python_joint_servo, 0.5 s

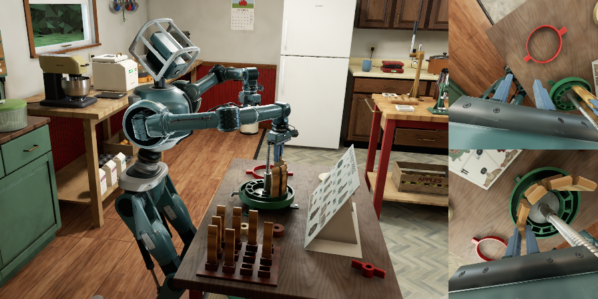R joints 100 3 -100 64 -77 86 -91, 525 25 189, 0 0 -100, -49 -87 0, 11. L joints 127 68 -108 120 -70 97 -81, 360 289 282, 1 0 -100, 74 -68 1, 44. Torso joints 412. Base. Camera 616 -1592 799, -18 92 -34, 98 20 2
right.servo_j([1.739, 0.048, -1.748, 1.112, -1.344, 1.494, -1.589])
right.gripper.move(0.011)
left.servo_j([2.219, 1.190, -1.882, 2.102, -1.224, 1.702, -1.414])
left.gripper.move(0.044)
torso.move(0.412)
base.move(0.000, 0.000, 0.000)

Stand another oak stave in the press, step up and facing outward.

right.servo_j([1.724, 0.048, -1.753, 1.110, -1.353, 1.480, -1.590])
right.gripper.move(0.032)
left.servo_j([2.218, 1.189, -1.882, 2.101, -1.224, 1.701, -1.414])
